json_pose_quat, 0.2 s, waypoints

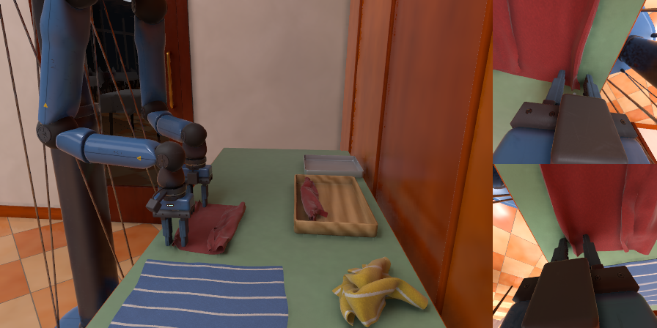R 280 -245 13, 1 -1 -100, 100 0 1, 31. L 271 4 13, 0 0 -100, -100 1 0, 38. Base. Camera 568 -1043 468, -12 95 -29, 99 13 -1
{"right": {"position": [0.280, -0.245, 0.013], "rotation": [0.006, 0.708, 0.706, 0.002], "gripper": 0.031}, "left": {"position": [0.271, 0.004, 0.013], "rotation": [0.001, -0.705, 0.709, -0.002], "gripper": 0.038}, "base": [0.000, 0.000, 0.000]}

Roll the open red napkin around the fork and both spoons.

{"right": {"position": [0.279, -0.246, 0.011], "rotation": [0.003, 0.708, 0.706, 0.000], "gripper": 0.019}, "left": {"position": [0.271, 0.004, 0.011], "rotation": [-0.002, -0.704, 0.710, 0.000], "gripper": 0.019}}
